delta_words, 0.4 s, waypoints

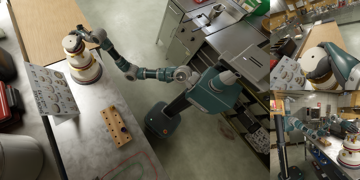R -352 636 594, -74 61 -29, -39 -2 92, 96, tips 15 -8 123, 20 112 119, 4 111 123, -13 109 120, -28 106 100. Base. Camera 1822, 7 91 40, 100 -8 0

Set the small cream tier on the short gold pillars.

R left 3 down 3 away 14 tipnear 1 cw 1 tipleft 2 close 6t499518502i499492503m501487502r500493502
